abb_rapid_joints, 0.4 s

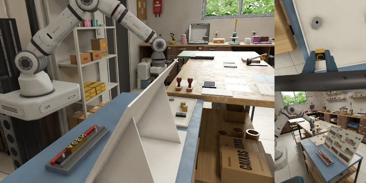R joints -29 44 85 0 51 31, 598 304 58, 0 0 -100, -3 -100 0, 21. Torso joints 492. Base. Camera 956 -589 364, -45 83 -31, 88 47 -3
MoveAbsJ [-29.5,43.9,85.0,-0.2,50.9,31.3], vmax, fine, tool0;
g_MoveTo 21.0;
Set_torso [492.4];
Set_base [0.0,0.0,0.0];

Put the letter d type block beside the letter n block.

MoveAbsJ [-21.2,35.0,96.3,-0.1,48.5,4.5], vmax, fine, tool0;
g_MoveTo 0.0;
